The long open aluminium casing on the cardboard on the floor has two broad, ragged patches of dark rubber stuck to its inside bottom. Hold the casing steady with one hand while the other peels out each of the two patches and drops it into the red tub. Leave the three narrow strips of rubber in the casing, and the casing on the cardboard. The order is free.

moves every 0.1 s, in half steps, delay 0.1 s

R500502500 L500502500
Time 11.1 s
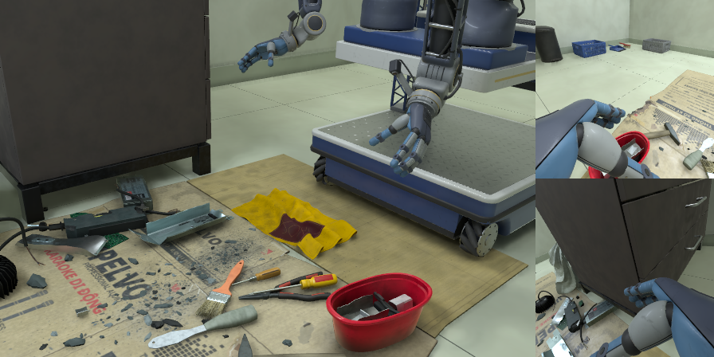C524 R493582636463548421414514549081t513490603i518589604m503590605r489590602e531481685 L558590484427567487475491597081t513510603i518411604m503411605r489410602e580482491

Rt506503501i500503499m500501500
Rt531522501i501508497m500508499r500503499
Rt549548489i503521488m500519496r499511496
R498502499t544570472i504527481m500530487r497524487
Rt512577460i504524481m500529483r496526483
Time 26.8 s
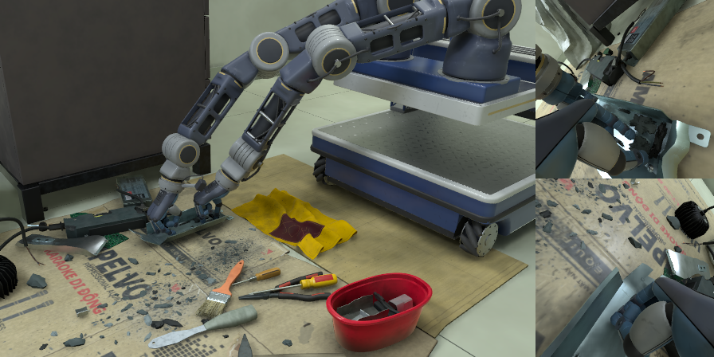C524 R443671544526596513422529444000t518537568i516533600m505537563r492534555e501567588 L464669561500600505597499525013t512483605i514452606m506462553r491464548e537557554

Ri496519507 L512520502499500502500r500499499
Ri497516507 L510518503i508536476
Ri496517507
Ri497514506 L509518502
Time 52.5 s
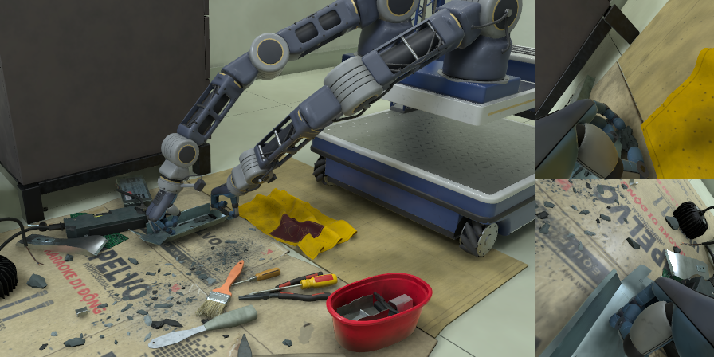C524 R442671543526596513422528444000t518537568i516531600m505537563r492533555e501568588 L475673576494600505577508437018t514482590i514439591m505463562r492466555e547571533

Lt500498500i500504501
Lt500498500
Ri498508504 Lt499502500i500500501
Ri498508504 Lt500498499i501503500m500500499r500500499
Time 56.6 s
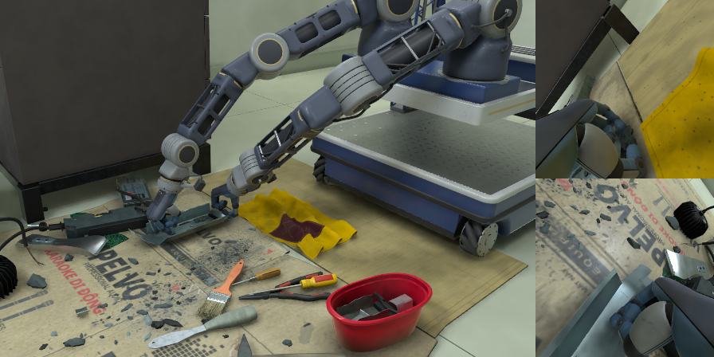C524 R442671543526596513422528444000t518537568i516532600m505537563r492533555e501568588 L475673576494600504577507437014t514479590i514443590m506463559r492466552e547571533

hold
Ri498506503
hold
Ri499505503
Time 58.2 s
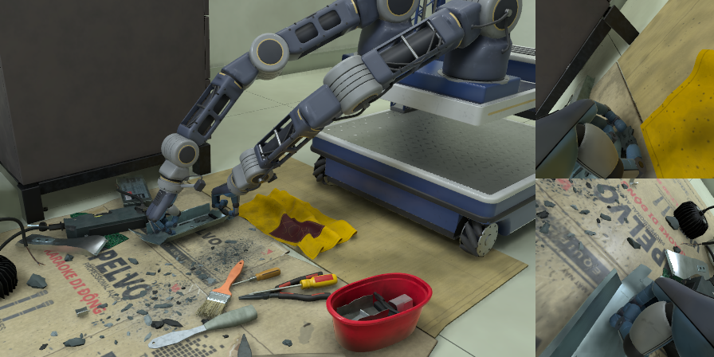C524 R442671543526596513422528444000t518537568i516531600m505537563r492533555e501568588 L475672576494600504577507436014t514479590i514443591m506463559r492466552e547570532

L500474500t500494498m500500498r500499498
L500470500t500493498i501506498m500500497
L498480499i501507497r500500498
Li501508497m500500497r500500498
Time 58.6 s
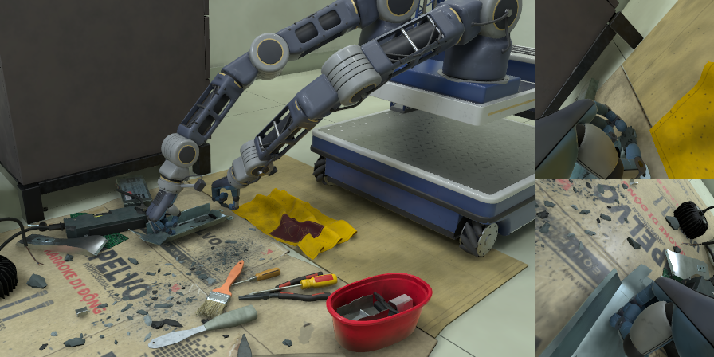C524 R442671543526596513422528444000t518537568i516531600m505537563r492533555e501568588 L475667576494600504577507436013t514479590i514443592m506463557r492465551e545564530

hold
Lt501493497m500500498r500499498
hold
hold
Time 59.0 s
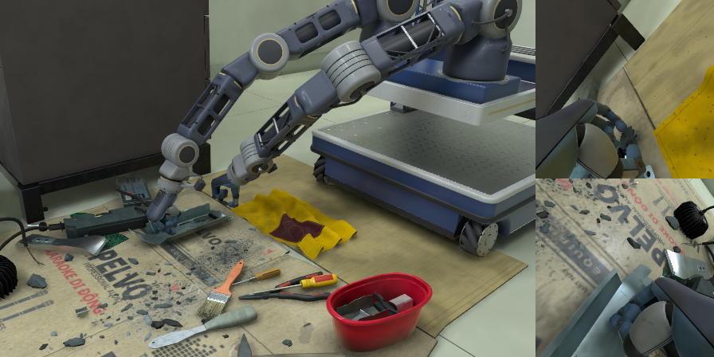C524 R443671543526596513422528444000t518537568i516531600m505537563r492533555e501568588 L475666576494600504577507436013t514479591i514443592m506463555r492465549e545563530

Lm500499499r500499499
hold
hold
hold
hold
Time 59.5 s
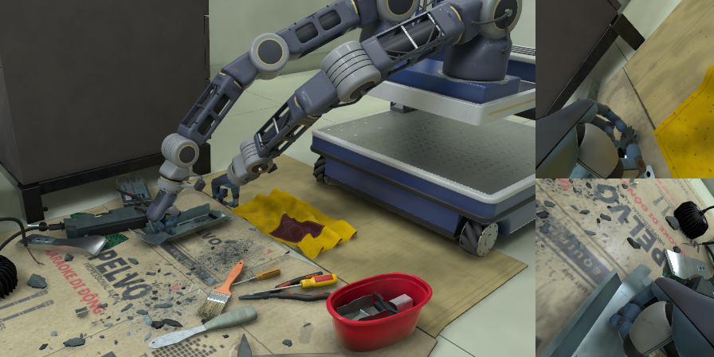C524 R443671543526596513422528444000t518537568i516531600m505537563r492533555e501568588 L475666576494600504577507436014t514479591i514443592m506462553r491464547e545563530

Ri499504502
hold
L501498498
L514466486
L529432467
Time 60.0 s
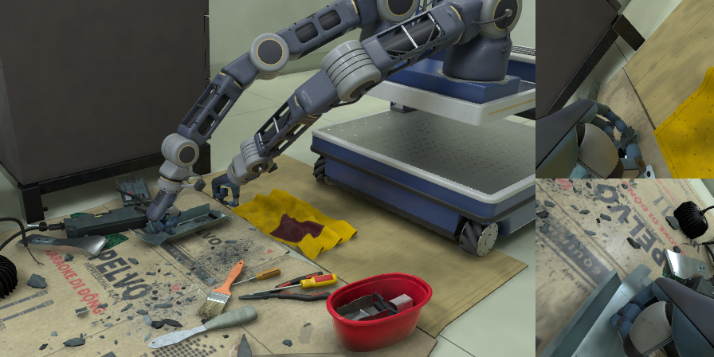C524 R442671543526596513422528444000t518537568i516531600m505537563r492533555e501568588 L476664576495600504577507436014t514479591i514443592m506462553r491464547e545562530

L539428452503492503500t500492497
L544444443509480505500t500491497i502510496
L544456437512472507500t500489496i502511495
L544462437514470509500t501488496i502513494
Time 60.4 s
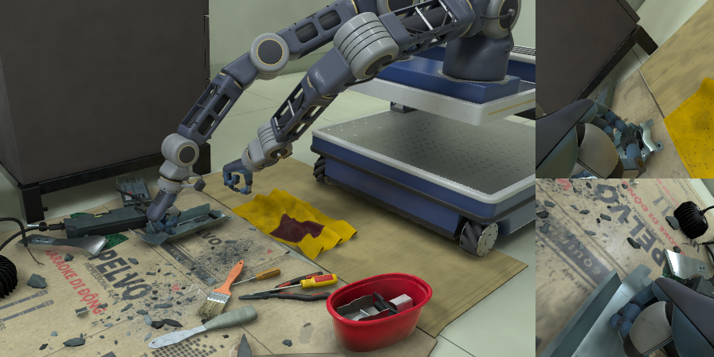C524 R442671543526596513422528444000t518537568i516531600m505537563r492533555e501568588 L484650565491599507583512445014t514479591i514443592m506462553r491464547e549546515

L544468437512468510500i502512494m500500499e572498419
L543474435512466510500t501488495e582510422
Ri499503502 L543478435514466509500
L545482433515468510500t500493497i501507496r500500499
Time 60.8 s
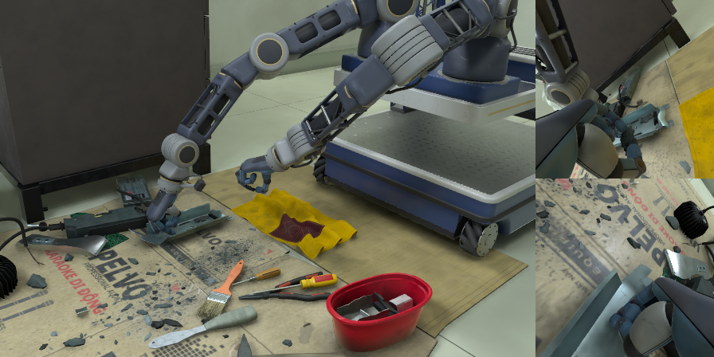C524 R443671544526596513422528444000t518537568i516531600m505537563r492533555e501567588 L494642551480597513592523469014t514479591i514443592m506462552r491464547e565545497

L545484433514468511500
L546486432512466510500
Ri499504502 L546490432512466510500i501507497
L546492432512468510500e602536470
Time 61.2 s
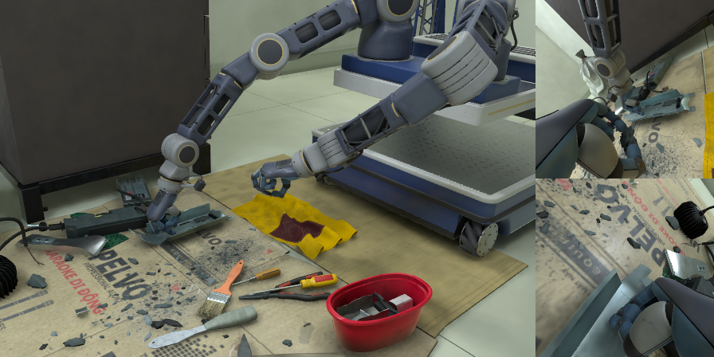C524 R442671543526596513422528444000t518537568i516531600m505537563r492533555e501568588 L504638536469594516595532497014t514479591i514443591m506462552r492464546e585550484

Ri499505502 L544494430514468509500
L546496432515466510500
L546498432514466511500
L546498432512466510500
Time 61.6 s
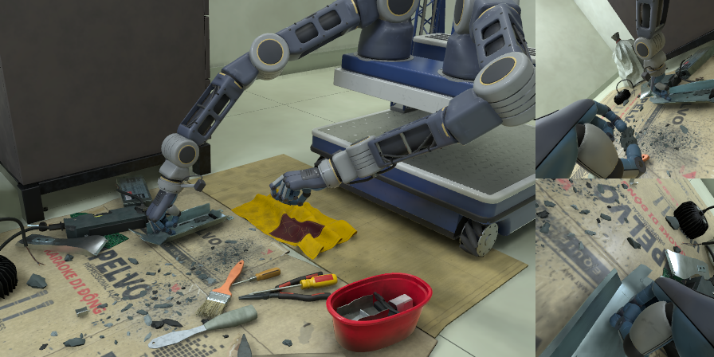C524 R443671543526596513422528444000t518537568i516531600m505537563r492533555e501568588 L514636520457589517589538524014t514479591i514443591m506462552r492464546e608557479

L546500432512466510500e595534508
L547504433512468510500
Ri499504502 L547506430512468510500e572516510
Ri499503502 L546506432512466510500e549498504
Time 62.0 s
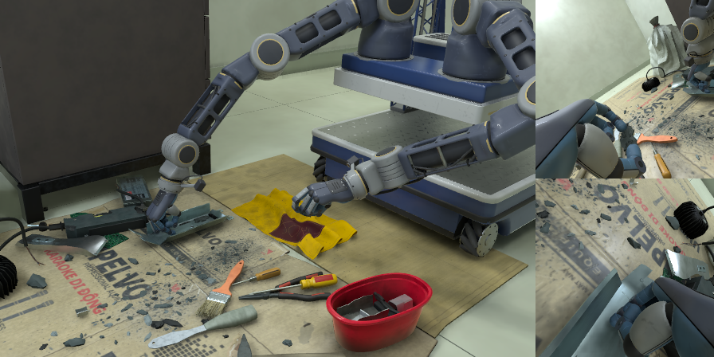C524 R443671544526596513422528444000t518537568i516531600m505537563r492533555e502568588 L522635507448584513578541547014t514479591i514443591m506462552r492464546e629564480

L546506432512466510500e542494503
L547508433514466509500e540496505
L547510433514466509500e536498506
L546514434512466510500e538504510
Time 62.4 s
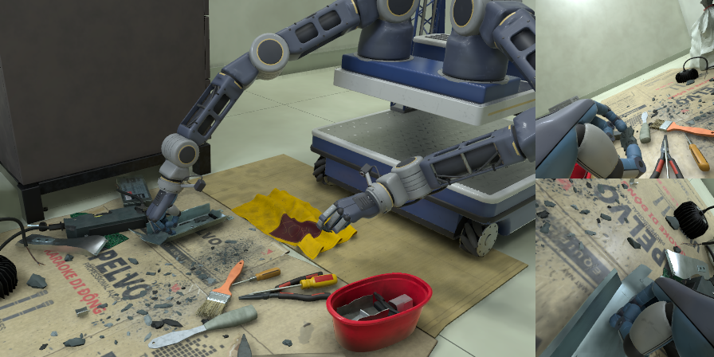C524 R443671543526596513422528444000t518537568i516531600m505537563r492533555e501568588 L534636489438578506557540572014t514479591i514443591m506462552r492464546e639564481

L546516434512466510500e529502508
L546516434512466510500e525502508
L546518434512466510500e526506509
L546522434512466510500e516502506
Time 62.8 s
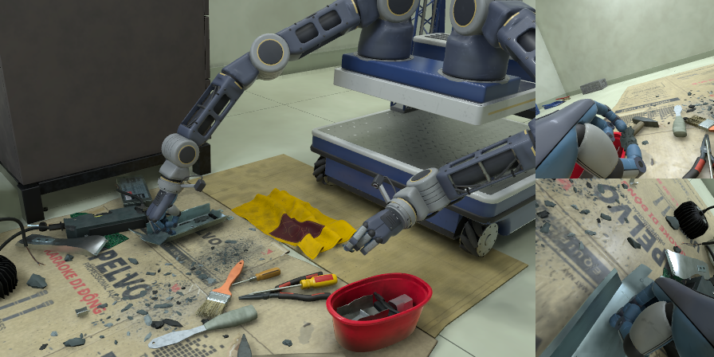C524 R443671543526596513422528444000t518537568i516531600m505537563r492533555e502568588 L544638474431573496533536587014t514479591i514443591m506462552r492464546e646564483

L545524436512466510500e509500502
Ri499504502 L545526439512468510500e503498500
L540528448512472507500e503506503
L531526459511476506500e500506503
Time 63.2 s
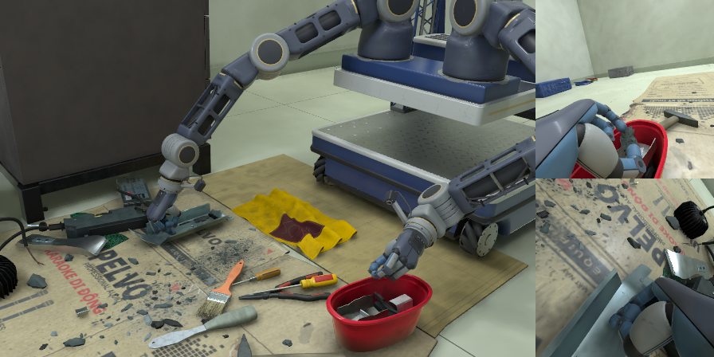C524 R443671543526596513422528444000t518537568i516531600m505537563r492533555e501568588 L554643460428568485508529595014t514479591i514443591m506462552r492464546e648565484

Ri499505503 L519518477505484504500e494504501
hold
hold
hold
hold
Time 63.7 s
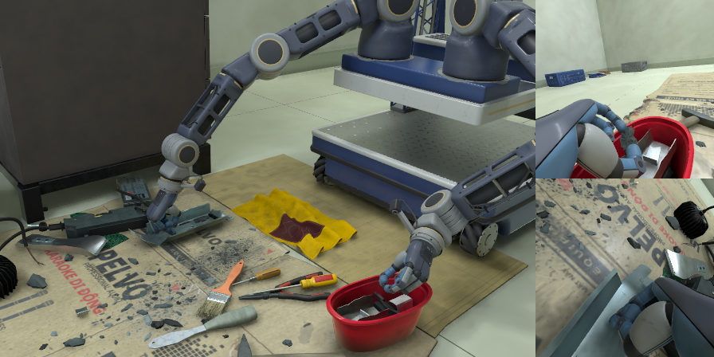C524 R443671543526596513422528444000t518537568i516530600m505537563r492533555e501568588 L558646456428567481498526597014t514479591i514443591m506462552r492464546e648566484

Ri499506503
hold
Ri498507503
hold
Ri498508503
Ri498508504
Ri498508504
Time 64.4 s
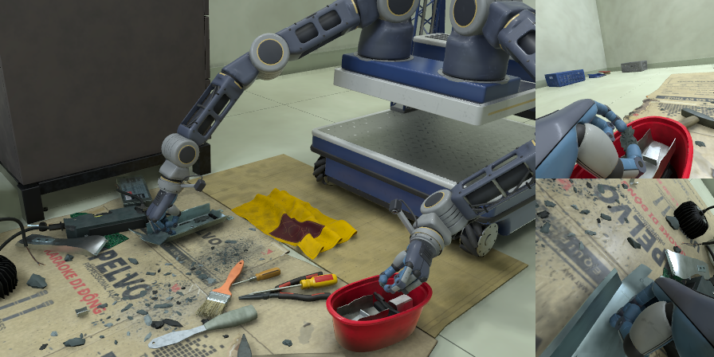C524 R443671544526596513422528444000t518537568i516531600m505537563r492533555e501568588 L557646456428567481498526597014t514479591i514443591m506462552r492464546e648566484

hold
hold
Ri498509504
hold
hold
Ri498510504
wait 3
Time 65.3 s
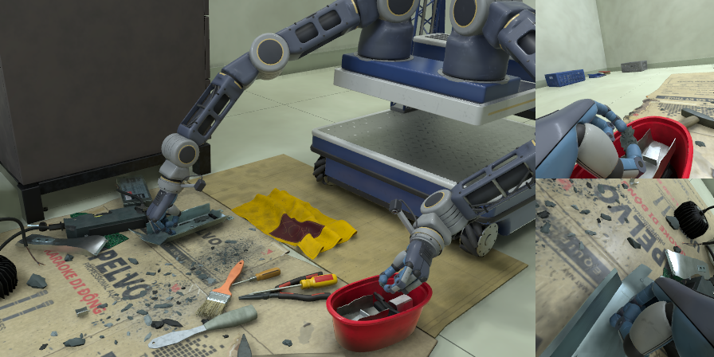C524 R443671544526596513422528444000t518537568i516532600m505537563r492533555e501568588 L557646456428567481498526597014t514479591i514443591m506462552r492464546e648566484

hold
Ri498509504
hold
Ri498508504
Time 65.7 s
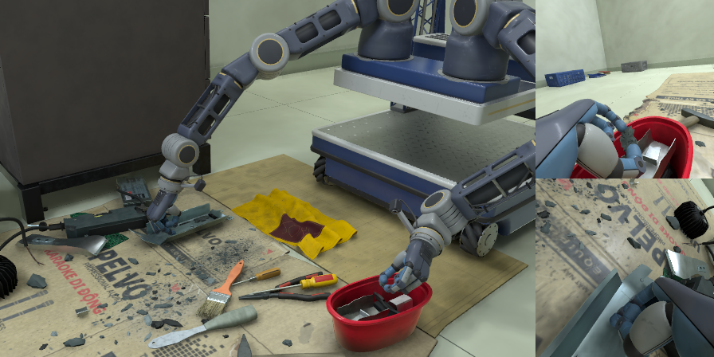C524 R443671544526596513422528444000t518537568i516532600m505537563r492533555e501568588 L557646456428567481498526597014t514479591i514443591m506462552r492464546e648566484

hold
Ri498507504
hold
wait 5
Ri498508504
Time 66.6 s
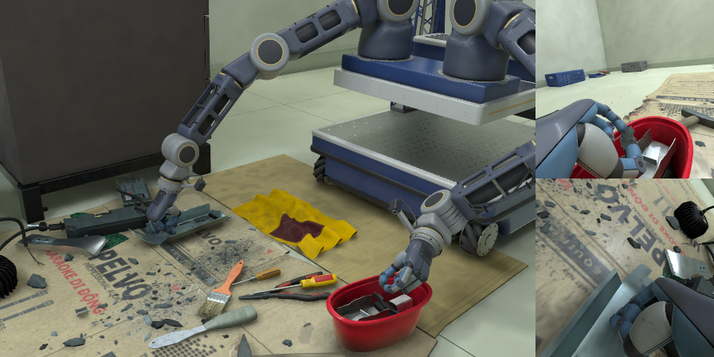C524 R443671544526596513422528444000t518537568i516531600m505537563r492533555e501568588 L557646456428567481498526597014t514479591i514443591m506462552r492464546e648566484

Ri498509504
hold
hold
Ri498510504
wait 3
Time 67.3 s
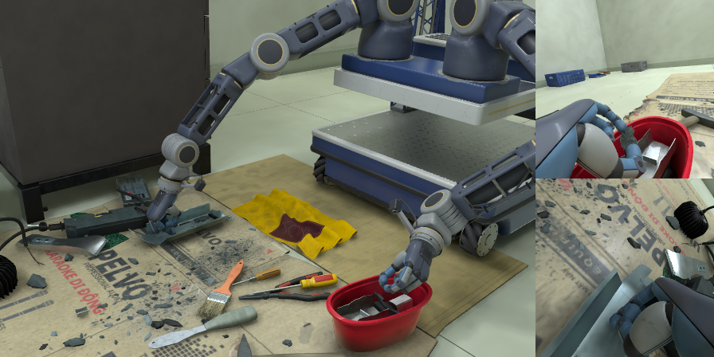C524 R443671544526596513422528444000t518537568i516531600m505537563r492533555e501568588 L557646456428567481498526597014t514479591i514443591m506462552r492464546e648566484

hold
Ri498509504
Ri498508504
hold
hold
Ri498507504
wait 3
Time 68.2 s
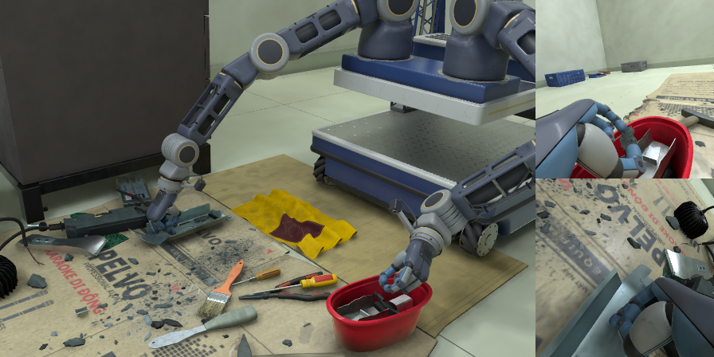C524 R443671544526596513422528444000t518537568i516531600m505537563r492533555e501568588 L557646456428567481498526597014t514479591i514443591m506462552r492464546e648566484

hold
Ri498508503
Ri498509504
Ri498510504
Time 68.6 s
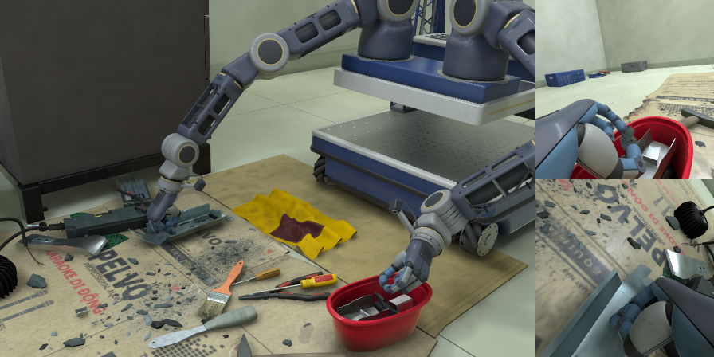C524 R443671544526596513422528444000t518537568i516531600m505537563r492533555e501568588 L557646456428567481498526597014t514479591i514443591m506462552r492464546e648566484

hold
hold
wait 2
Lt500493498i501508497
Lt501495501i501506501m500500501
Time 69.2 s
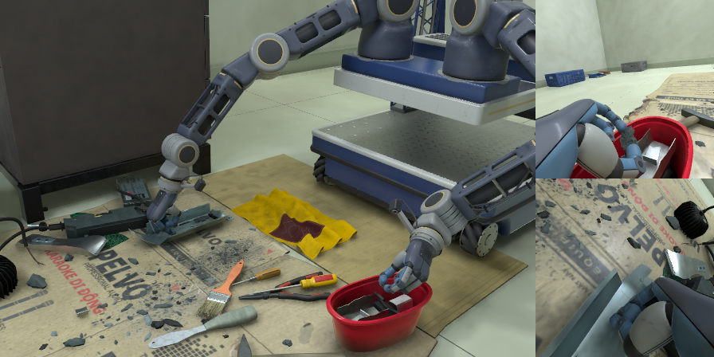C524 R443671544526596513422528444000t518537568i516531600m505537563r492533555e501568588 L557646456428567481498526597014t514479591i514443591m506462552r492464546e648566484

Lt501502508i499496510m500500503r500501501
Lt498515513i497479514m500501506r500501504
Ri498509504 Lt496526511i497471510m500501507r500500505
Lt499527505i500474502m500501507r500502507
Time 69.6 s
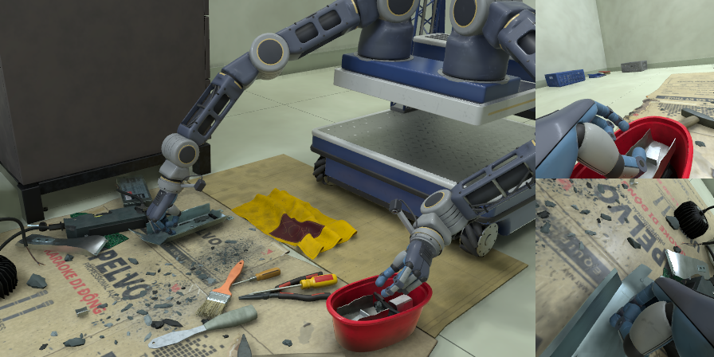C524 R443671544526596513422528444000t518537568i516531600m505537563r492533555e501568588 L557646456428567481498526597027t514486602i512431605m506463556r492465548e648566484

Lt500519499r500502506
Lt501510498i502495498
Ri498508504
Lt500502500i500496499
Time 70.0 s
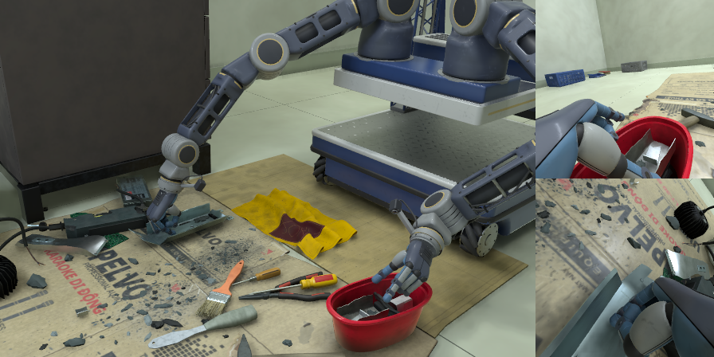C524 R443671544526596513422528444000t518537568i516532600m505537563r492533555e501568588 L557646456428567481498526597058t513509603i513415605m506464562r492466555e648566484

hold
hold
Ri498507504 L472486534501508493500t500484502i500512501
L444472568500514487500t500488501i500512501
